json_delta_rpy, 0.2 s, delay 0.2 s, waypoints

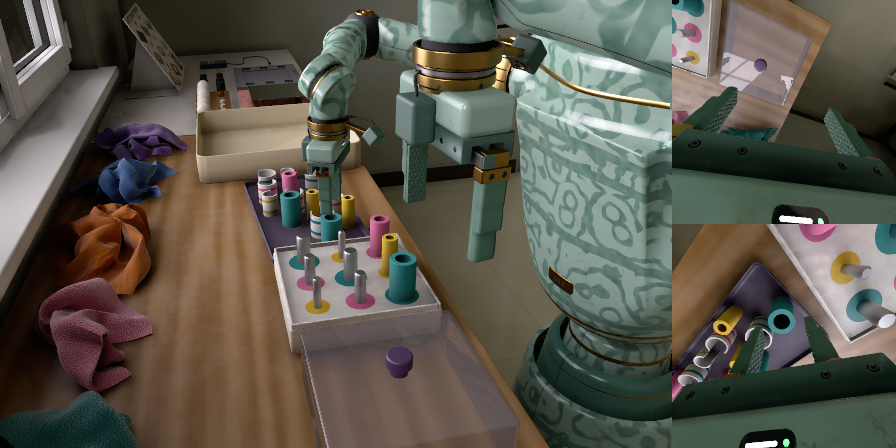R 476 -245 104, 0 0 -100, 57 82 -1, 50. L 528 228 309, 0 0 -100, 0 100 0, 110. Base. Camera 774 638 552, -29 -83 -47, -94 34 -2

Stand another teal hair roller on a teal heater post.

{"right": {"position": {"x": 1.7, "y": -4.8, "z": -9.7}, "rotation": {"roll": -0.2, "pitch": -0.1, "yaw": -0.3}}, "left": {"position": {"x": 0.0, "y": 0.3, "z": -0.1}}, "base": {"forward": 0.3, "left": 0.5, "turn_left": 0.0}}
